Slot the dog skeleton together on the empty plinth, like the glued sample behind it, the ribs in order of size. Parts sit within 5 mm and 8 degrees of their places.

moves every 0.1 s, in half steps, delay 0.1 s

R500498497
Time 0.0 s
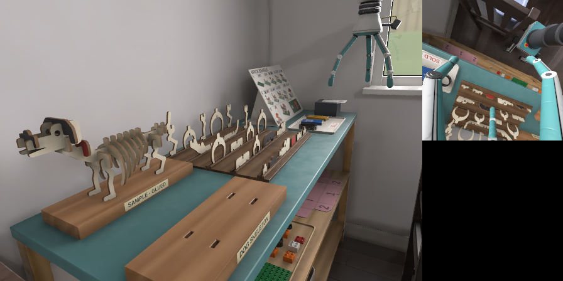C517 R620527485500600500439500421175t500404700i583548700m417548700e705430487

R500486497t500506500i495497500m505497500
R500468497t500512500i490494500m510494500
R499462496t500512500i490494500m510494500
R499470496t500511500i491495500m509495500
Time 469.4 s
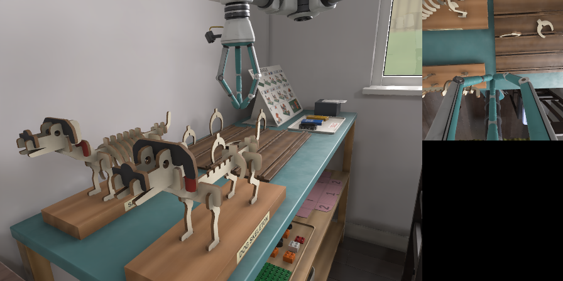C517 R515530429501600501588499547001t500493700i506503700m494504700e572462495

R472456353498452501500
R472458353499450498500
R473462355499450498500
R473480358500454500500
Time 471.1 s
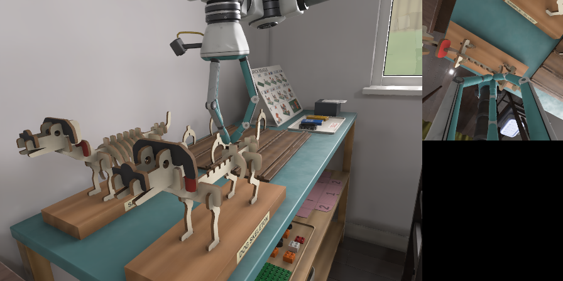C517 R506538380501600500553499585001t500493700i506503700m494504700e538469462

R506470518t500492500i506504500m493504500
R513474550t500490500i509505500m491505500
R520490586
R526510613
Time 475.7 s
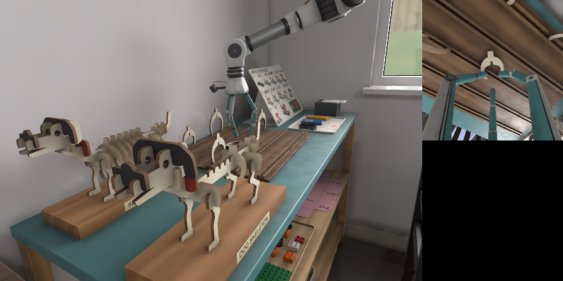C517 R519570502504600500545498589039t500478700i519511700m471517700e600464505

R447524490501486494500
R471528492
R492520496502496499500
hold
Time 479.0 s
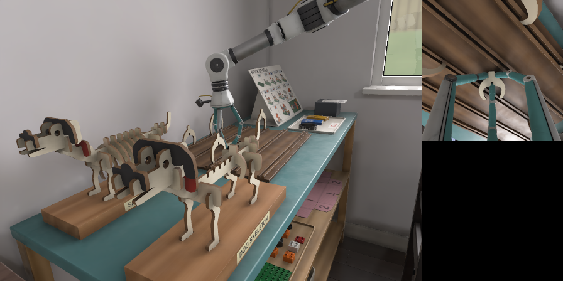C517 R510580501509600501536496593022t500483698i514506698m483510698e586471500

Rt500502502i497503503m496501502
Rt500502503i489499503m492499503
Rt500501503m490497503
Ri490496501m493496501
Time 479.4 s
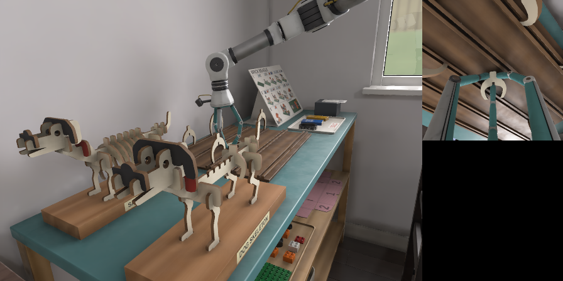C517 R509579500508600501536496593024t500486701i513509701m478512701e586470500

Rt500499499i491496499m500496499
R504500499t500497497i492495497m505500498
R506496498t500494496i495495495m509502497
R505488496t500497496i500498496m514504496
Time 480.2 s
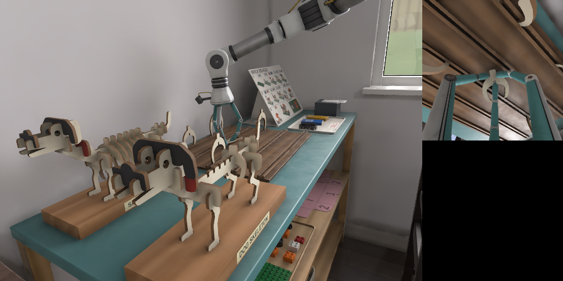C517 R510577501509600501536496593022t500484697i517507697m489514697e586470501

hold
Rt500500501i494496502m489499503
Ri497495500m494502501
Rm497502500
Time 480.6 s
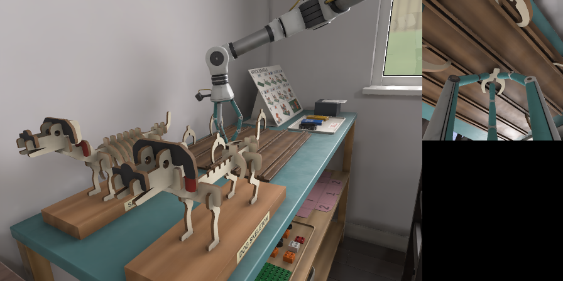C517 R510575501509600501536496593023t500485700i513510700m481509700e587469501

hold
Ri501500500m501501500
hold
R502496499500502500500
R503492500496512498500
R505488504494522495500
R506484508492532493500
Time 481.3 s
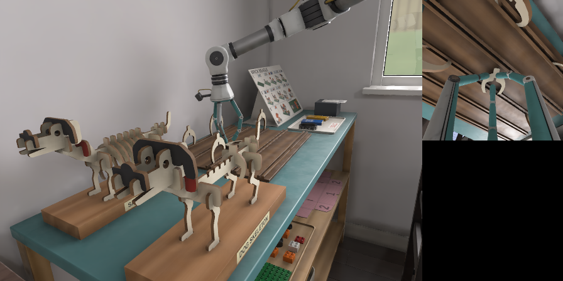C517 R510575501509600500537496593023t500485700i513508700m481511700e587469501

R507484510492534493500
R508486507494526495500
hold
hold
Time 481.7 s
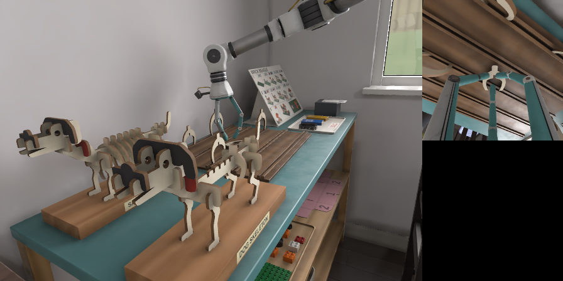C517 R511573502512599494552499585023t500485700i513508700m481511700e586469501

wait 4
R503498498
hold
hold
Rt500496501i504502501m497502501
Rt500476505i520512505m482510504
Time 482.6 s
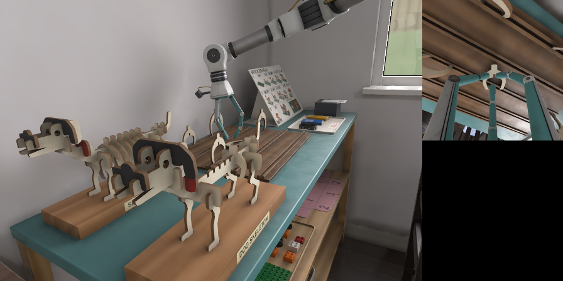C517 R511572502512599493554499584023t500485700i513508700m481511700e586469501

Rt500448506i545526506m459523505
R502496499t500439500i558534499m447530499
Rt500448494i547527494m457525495
hold
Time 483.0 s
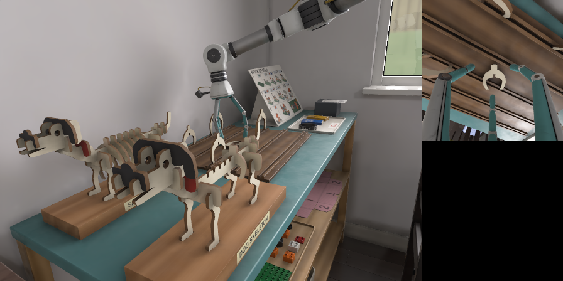C517 R511573502512599493554499584124t500432706i558534706m440535705e586469501

hold
hold
hold
Rt500505500i496497500m504498500
Rt500511500i491495500m509495500
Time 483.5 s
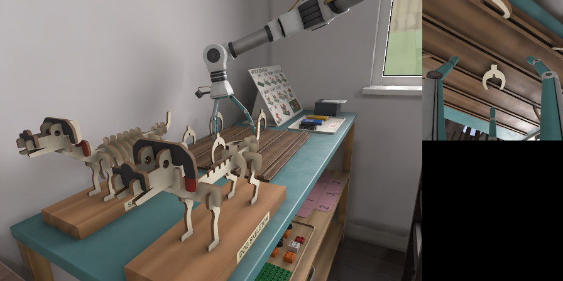C517 R511572502512599493554499584175t500404700i583548700m417548700e586469501

Rt500511500i490494500m509495500
Rt500511499i491495499m509495499
Rt500511500i491495500m509495500
Rt500511500i490494500m509495500
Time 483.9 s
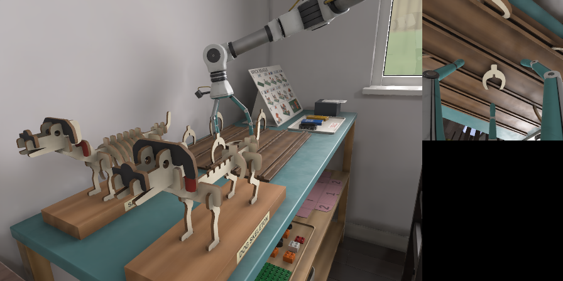C517 R511572502512599493554499584148t500420699i570540699m430541700e586469501

Rt500512500i489494500m510494500
Rt500511500i490494500m509495500
Rt500512500i490494500m509494500
Rt500512500i490494500m510494500
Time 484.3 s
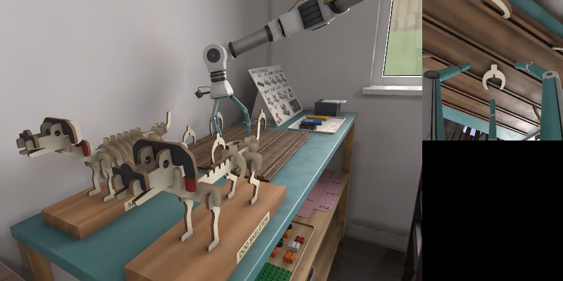C517 R511572502512599493554499584118t500435700i556532700m442534700e586469501

Rt500512500i490494500m510494500
Rt500512500i490494500m510495500
Rt500512500i489494500m510494500
Rt500512489i489494493m510494499
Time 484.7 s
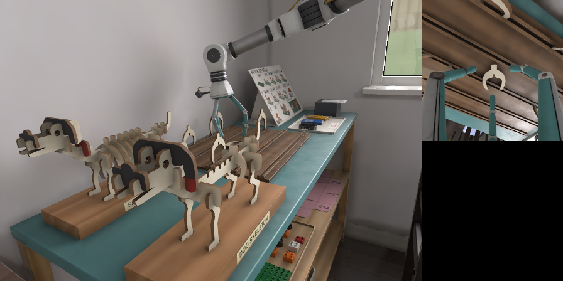C517 R511572502512599493554499584087t500452700i543525700m455526700e586469501

Rt500512478i489494482m510494489
Rt500512471i490494471m510494478
Rt500505485i492496477m510494471
Rt500504491i498499488m505497484
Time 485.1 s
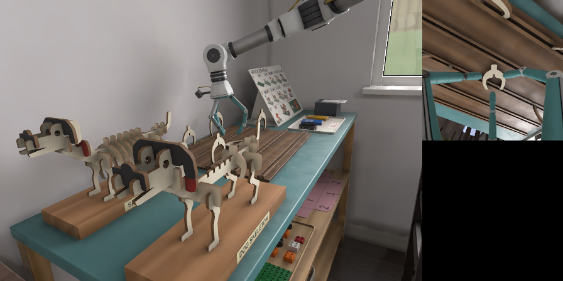C517 R511572502512599493554499584051t500469672i527515674m470517682e586469501

Ri499499497m503499491
Rt500502498i499499499m501499501
Rt500509495i490494495m510495493
Rt500500499i499500500m501500498
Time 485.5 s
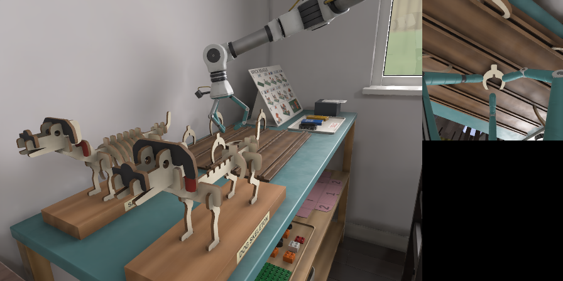C517 R511572502512599493554499584043t500472668i524514668m475514670e586469501

Ri502502501
Rt500495502i505503502
Rt500499501
Rm499500500
hold
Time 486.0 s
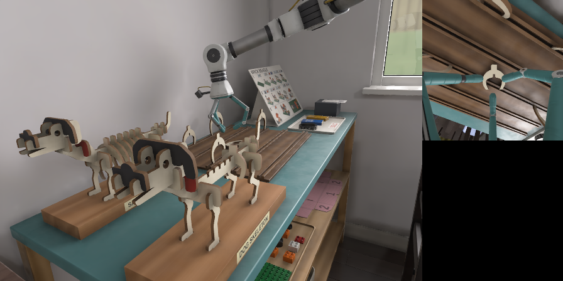C517 R511572502512599493554499584043t500472667i524514667m476514667e586469501

hold
R502516499
R500536497
R499554498
R499556498
R499540498
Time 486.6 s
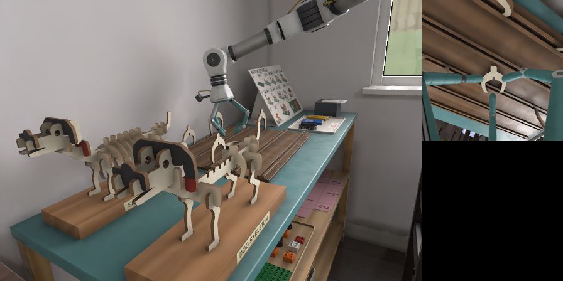C517 R511577502513599493554499584043t500472667i524514667m476514667e585471500

hold
hold
hold
R503498498
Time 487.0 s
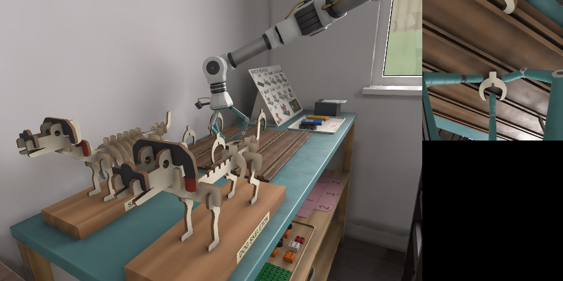C517 R510582502513599493554499584043t500472667i524514667m476514667e583473499

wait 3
R503504498
R506512498
R506516498
R505516496
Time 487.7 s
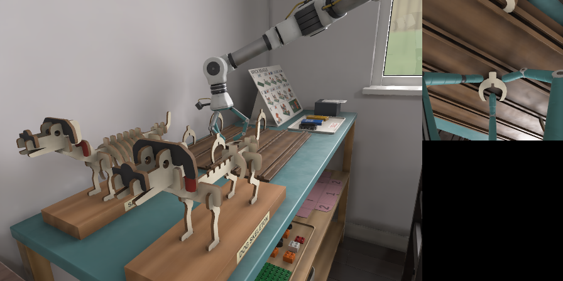C517 R511583502513599493554499584043t500472667i524514667m476514667e583474499

R505512496
R504508495
R505506496
Ri501500502
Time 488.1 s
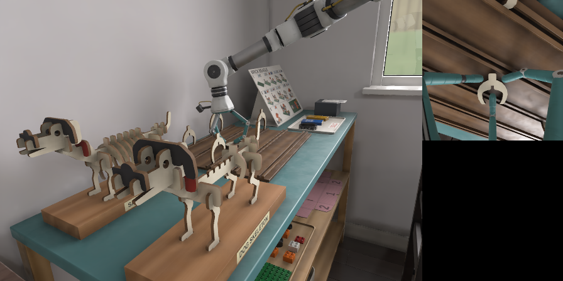C517 R511586502512599493554499584043t500472667i524514666m476514667e583475498

hold
Ri501500503
hold
Ri501500504
Ri502500504
hold
Rt500503500i499499503m502499500
Rt500505500i497498502m504498500
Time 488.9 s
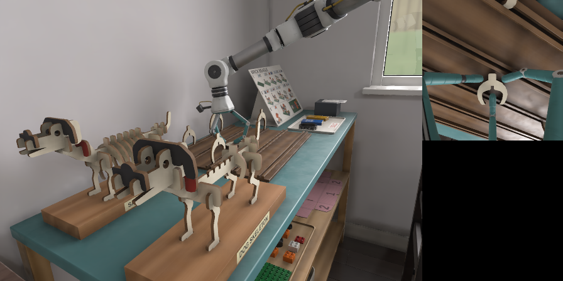C517 R511586502512599494554499584043t500472667i524514666m476514667e583475499

Rt500505500m504498500
Rt500505500i497498501m504498500
Rt500505500i497498501m504497500
Rt500505500i497498502m504497500
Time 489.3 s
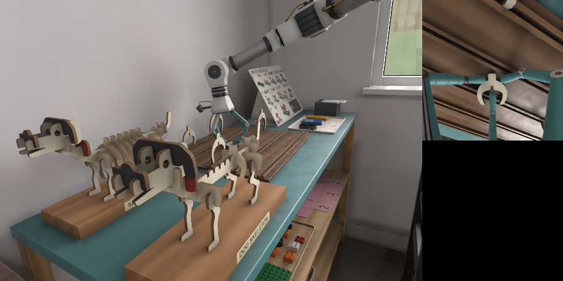C517 R511586503512599494554499584034t500478667i521512666m480512667e583475498

Rt500505500m504498500
Rt500505500i497498501m504498500
Rt500499500i497498501m500500501
Rt500499500i497498501m499500500
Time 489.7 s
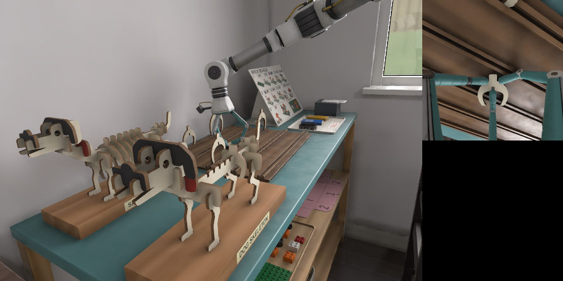C517 R511586502512599493554499584022t500484668i517510667m485510668e583475498

Rt500502499i499499500m502498499
Rt500506498i497498498m506497497
hold
Rt500504498
Rm506496497
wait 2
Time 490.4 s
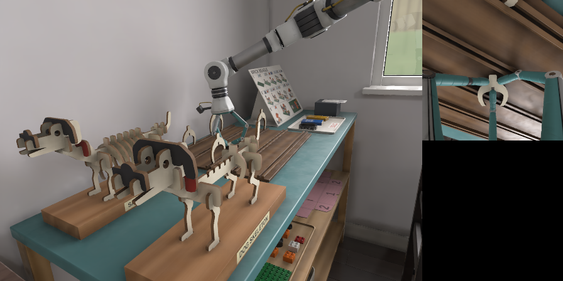C517 R511587502512599493554499584021t500485667i516509667m484510668e583475498

R503496498
R503494498
R503488498
R502482499
R500476497
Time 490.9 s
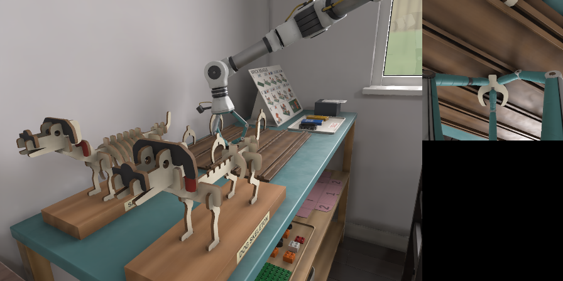C517 R511586502512599493554499584021t500485667i516509667m484510668e583475498

R500472497
R502472496
R503472498
R503480498
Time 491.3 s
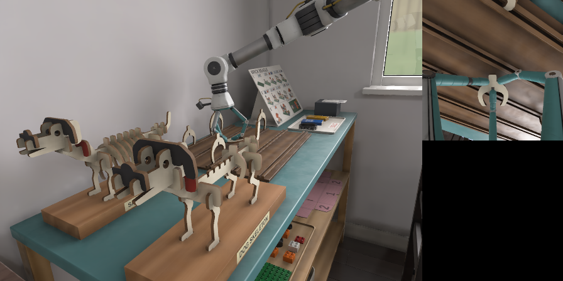C517 R511582502512599493554499584021t500485667i516509667m484510668e584473499

hold
hold
hold
R513492490501516502500
R522488483503532500500
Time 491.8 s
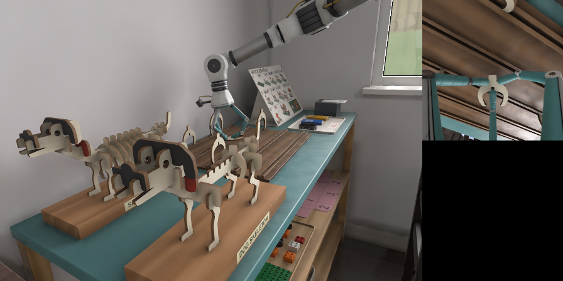C517 R511581502512599493554499584021t500485667i516509667m484510668e585472500

R534486472503544500500
R541484464504550499500
R546484458504552499500
R548482451504552499500
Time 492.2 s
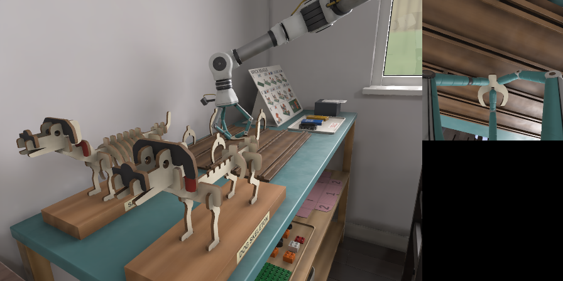C517 R515579499511599493570498572021t500485667i516509667m484510668e590470502

R552482446503552500500
R554484439504552502500i496499499m505495497
R557486432503552500500
R558486424504552499500
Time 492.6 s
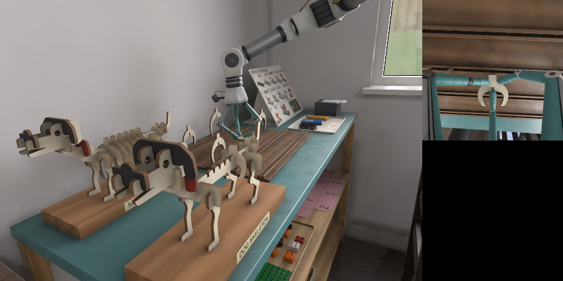C517 R523577492508599492587497549021t500485667i516509667m484510668e598466505

R557488417504552499500
R555488411504552499500
R553490405503552500500
R552492400503552500500
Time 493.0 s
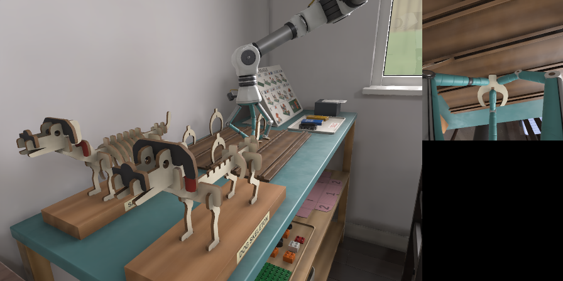C517 R532576480506600493597496522021t500485667i515509667m484510668e604463506

R549496395503552500500
R546498392504552499500
R540498390504552499500
R536500388504554499500e474514495
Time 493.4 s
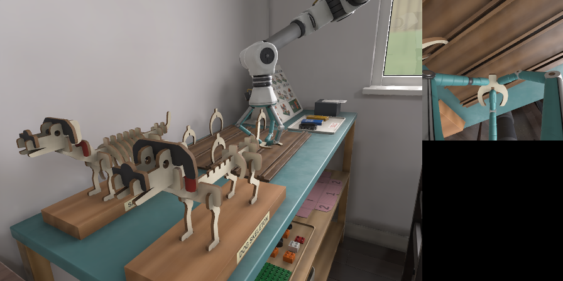C517 R539575464503600494600496494021t500485667i515509667m484510668e607463507

R528502388504554499500e462518493
R524502389503554500500
R518504391503552500500
R512504393504552499500
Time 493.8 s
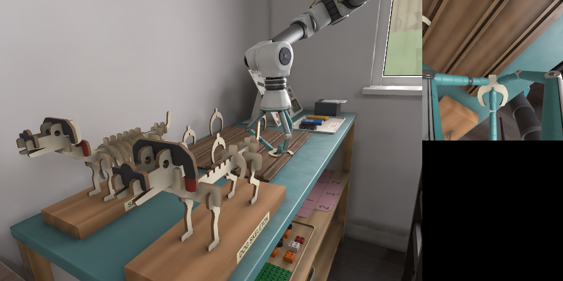C517 R544576447502600496594497466021t500485667i515509667m484510668e601466505

R506506395504552499500
R500506400504552499500
R494506406504552499500
R489506413506554501500
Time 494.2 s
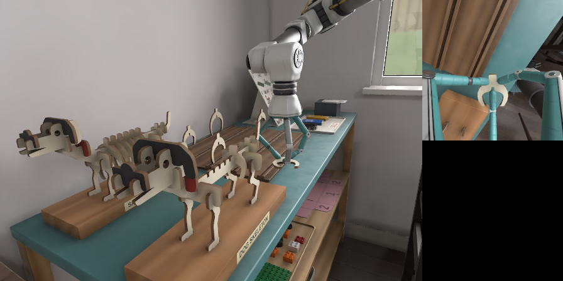C517 R546577431501600498581498441021t500485667i515509667m484510668e590473501

R484506419504554502500e430538460
R483506425504552502500e437538460
R479506433504544502500e443534461
R479504438503536500500t500503499i496499498
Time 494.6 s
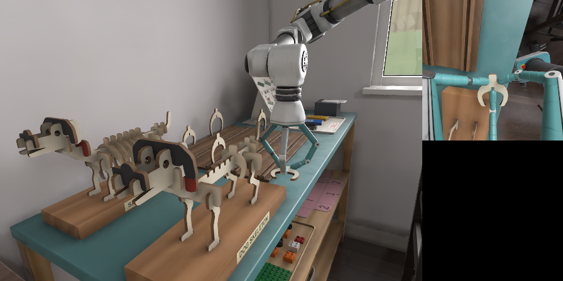C517 R543578418500600500560500420021t500485667i515509667m484510668e578480495

R479504448
R479504456
R485502471
hold
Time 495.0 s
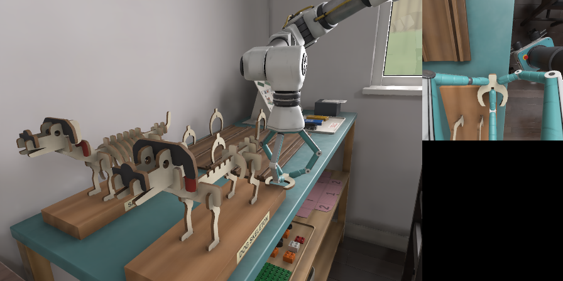C517 R540579409500600501547501412021t500485667i515509667m484509668e570485488

hold
hold
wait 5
R500504497503500500500
R500508500506498501500
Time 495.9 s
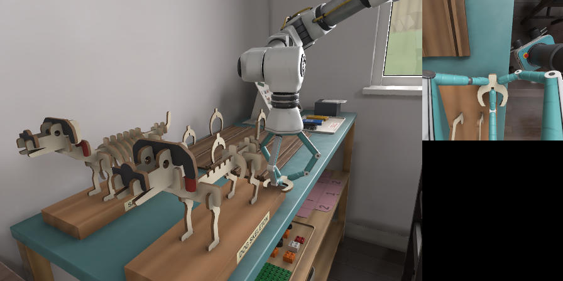C517 R539580407500600501547501412021t500485667i515509667m484509668e569486487

R502510499
R502508499503498500500
R502506499
R502504499
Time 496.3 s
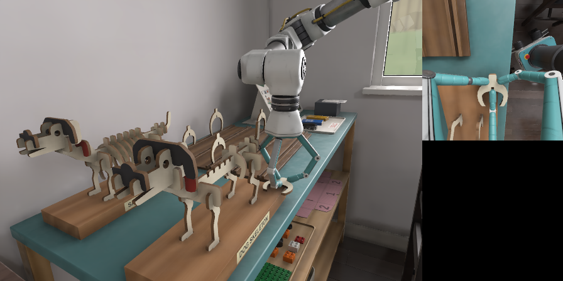C517 R539581408500600503548503412021t500485667i515509667m484509668e568487486

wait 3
Rt500503499i497500499m504497498
Rt500501500i499500500m502499500
Rt500499500i501500500m499500500
Rt500498500i501501500m499501500
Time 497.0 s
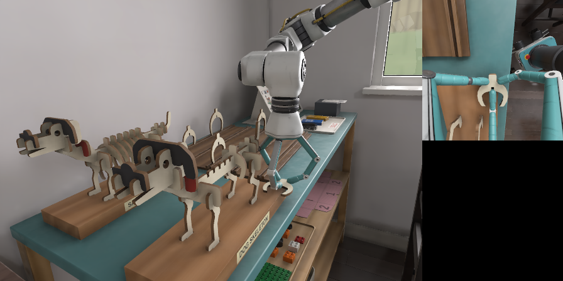C517 R539582408500600503548503412021t500485667i515509667m484509668e568487486

Rt500497500i502501500m498501500
Rt500497500i503502500m497502500
Rt500493500i506503500m495503500
Rt500492500
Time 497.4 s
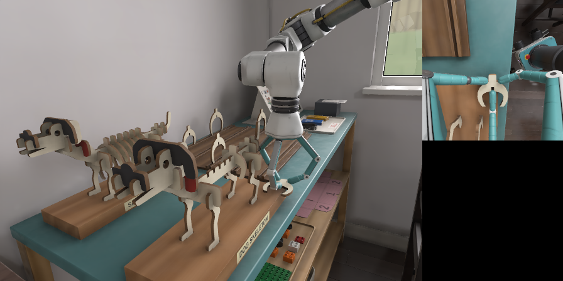C517 R539582408500600503548503412027t500482667i517510667m482511668e568487486

hold
hold
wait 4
R500494497
R500486497
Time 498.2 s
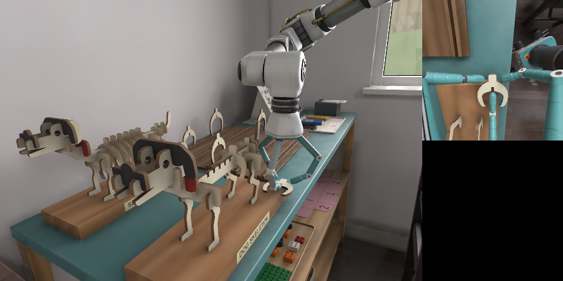C517 R539582408500600503548503412039t500474667i522513667m478513668e568487486

R500476497
R503470500
R505468504
R509470506
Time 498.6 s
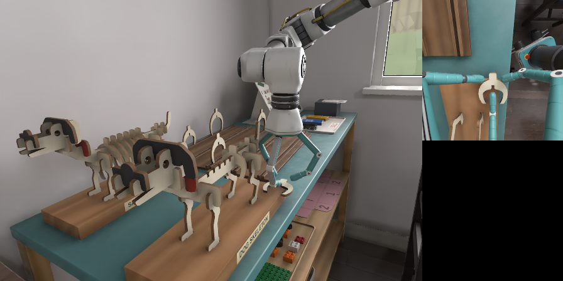C517 R538579408500600503548503412039t500474667i522513667m478513668e568486486

R509478506
hold
R503494500
hold
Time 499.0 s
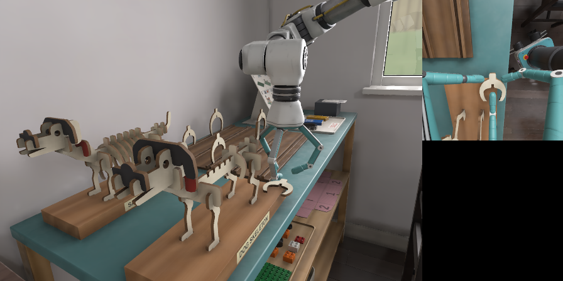C517 R539576409500600503548503412039t500474667i522513667m478513668e569485488

hold
R505494506
R508488517
R511480532500498500500
R514474542500494500500
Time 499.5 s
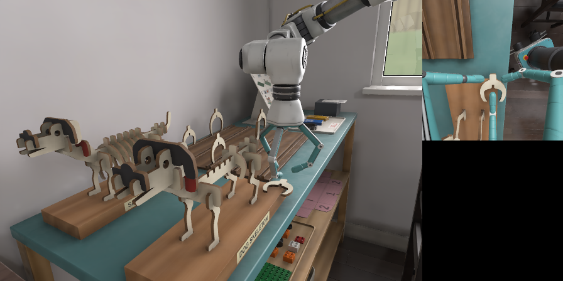C517 R540575410500600503548503412039t500474667i522513667m478513668e570484489

R519470551500482500500
R519468556500468500500
R521468557500456500500
R521468557500452500500
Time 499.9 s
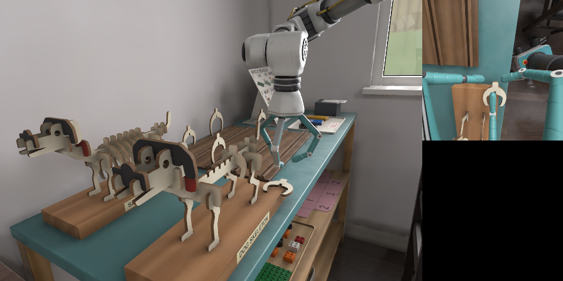C517 R542571418500600503555503416039t500474667i522513667m478513668e577479494

R522466559500450500500
R522466559500450500500
R521466557500448500500
R521466557500450500500
